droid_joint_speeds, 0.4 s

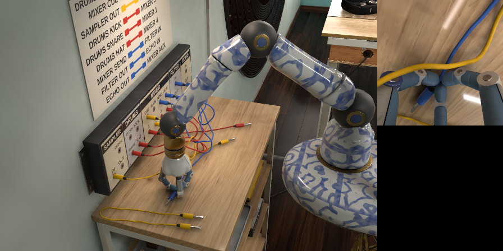R joints -12 47 18 93 -19 43 -143, 520 211 1, 0 0 -100, -100 -4 0, 5, tips 0 -11 134, 9 5 134, -8 6 134. Torso joints 582. Base. Camera 90 1079 896, 33 -76 -56, -93 -37 -5

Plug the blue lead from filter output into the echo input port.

[0.01, -0.10, 0.02, 0.08, 0.02, 0.02, 0.01, 1.00, 0.000, -0.003, 0.001, 0.005, 0.002, 0.001, 0.010, -0.004, 0.001, 0.000, 0.000, 0.000, 0.000]
